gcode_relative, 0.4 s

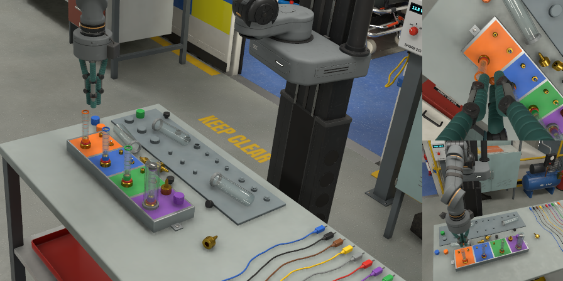R 679 -7 179, -2 0 -100, -99 -15 2, 11. Base. Camera 1232 1496 990, -46 -74 -50, -87 48 9

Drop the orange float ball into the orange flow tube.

G91 G1 X17.5 Y-7.1 Z-4.7 A-0.2 B-0.5 C0.0 S8.1
